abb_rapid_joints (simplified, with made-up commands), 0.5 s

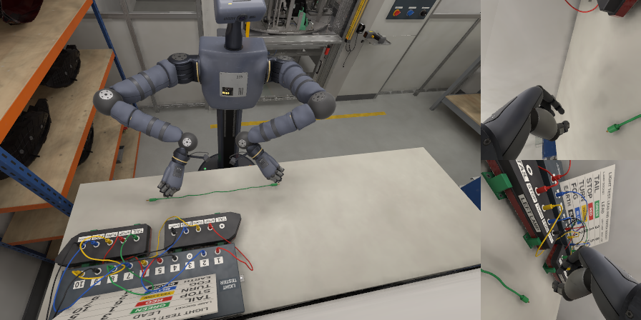R joints 92 49 -112 120 30 -91 63, 528 -289 134, 8 -62 -78, 100 9 4, 6, tips 15 31 124, 15 62 126, 6 43 74, -10 40 66, -22 39 60. L joints 101 14 -125 112 58 -109 98, 480 178 134, -6 70 -71, -97 -20 -12, 6, tips 15 -32 124, 15 -62 125, 6 -43 74, -10 -40 66, -21 -39 59. Torso joints 743. Base. Camera 966 -74 908, -60 10 -79, 8 99 6
T_ROB_R: MoveAbsJ [91.9,49.0,-111.9,119.9,30.5,-91.0,62.6], v10, fine, tool0;
T_ROB_R: g_MoveTo 6.2;
T_ROB_R: Set_thumb [15.0,31.5,124.3];
T_ROB_R: Set_index [15.4,62.0,125.9];
T_ROB_R: Set_middle [6.2,43.3,73.8];
T_ROB_R: Set_ring [-9.9,40.1,65.9];
T_ROB_R: Set_little [-21.7,38.9,59.7];
T_ROB_L: MoveAbsJ [101.3,13.7,-125.4,112.2,58.4,-108.8,98.3], v10, fine, tool0;
T_ROB_L: g_MoveTo 6.0;
T_ROB_L: Set_thumb [14.9,-31.6,124.2];
T_ROB_L: Set_index [15.3,-62.0,125.3];
T_ROB_L: Set_middle [6.4,-43.4,74.1];
T_ROB_L: Set_ring [-9.9,-40.2,65.7];
T_ROB_L: Set_little [-21.1,-39.3,59.3];
Set_torso [742.5];
Set_base [0.0,0.0,0.0];

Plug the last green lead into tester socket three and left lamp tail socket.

T_ROB_R: MoveAbsJ [85.1,51.5,-122.8,118.7,13.3,-96.3,63.3], v200, fine, tool0;
T_ROB_R: g_MoveTo 5.8;
T_ROB_R: Set_thumb [15.1,31.1,124.3];
T_ROB_R: Set_index [15.2,61.9,125.8];
T_ROB_R: Set_middle [6.1,43.3,74.0];
T_ROB_R: Set_ring [-10.0,40.1,65.6];
T_ROB_R: Set_little [-21.5,38.8,59.7];
T_ROB_L: MoveAbsJ [93.9,7.4,-131.7,110.6,56.1,-110.6,97.2], v150, fine, tool0;
T_ROB_L: Set_thumb [14.8,-31.7,124.2];
T_ROB_L: Set_index [15.2,-61.7,125.2];
T_ROB_L: Set_middle [6.4,-43.5,73.4];
T_ROB_L: Set_ring [-10.0,-40.2,65.6];
T_ROB_L: Set_little [-21.6,-39.3,59.3];
Set_torso [745.5];
